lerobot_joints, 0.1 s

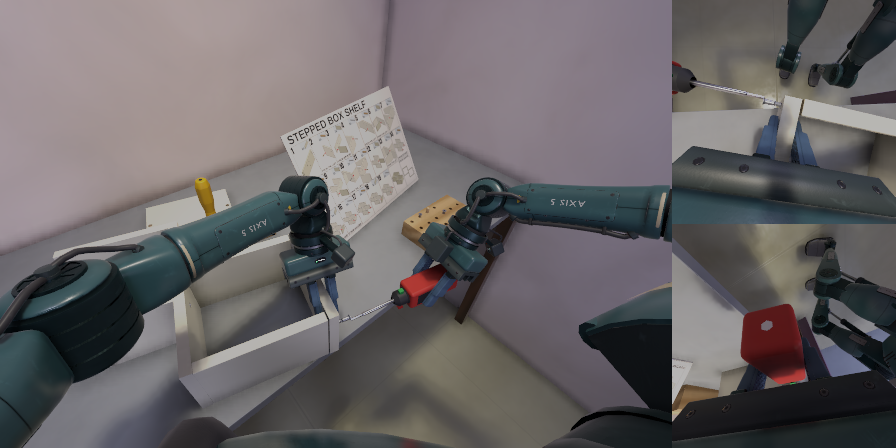R joints 64 75 -88 99 -66 63 99, 380 -317 83, -8 52 -85, -100 -4 7, 42. L joints 73 -16 -90 45 -85 92 -116, 405 -132 95, -38 -1 -92, -4 100 1, 18. Torso joints 403. Base. Head -22 42. Camera 106 -32 578, 69 -28 -67, -37 -93 0
{"right_j1.pos": 64.3, "right_j2.pos": 75.5, "right_j3.pos": -88.4, "right_j4.pos": 98.7, "right_j5.pos": -66.1, "right_j6.pos": 62.9, "right_j7.pos": 99.0, "right_grip.pos": 38, "left_j1.pos": 73.1, "left_j2.pos": -16.1, "left_j3.pos": -89.7, "left_j4.pos": 45.2, "left_j5.pos": -85.0, "left_j6.pos": 92.4, "left_j7.pos": -116.4, "left_grip.pos": 16, "t1.pos": 402.9, "forward.pos": 0.0, "left.pos": 0.0, "turn_left.pos": 0.0, "pan.pos": -21.9, "tilt.pos": 42.0}

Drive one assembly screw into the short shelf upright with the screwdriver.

{"right_j1.pos": 64.1, "right_j2.pos": 75.0, "right_j3.pos": -88.4, "right_j4.pos": 99.5, "right_j5.pos": -66.0, "right_j6.pos": 61.7, "right_j7.pos": 100.5, "right_grip.pos": 29, "left_j1.pos": 72.9, "left_j2.pos": -16.2, "left_j3.pos": -89.3, "left_j4.pos": 45.3, "left_j5.pos": -84.8, "left_j6.pos": 91.2, "left_j7.pos": -115.7, "left_grip.pos": 0, "t1.pos": 402.8, "forward.pos": 0.0, "left.pos": -0.1, "turn_left.pos": 0.0, "pan.pos": -21.9, "tilt.pos": 42.0}
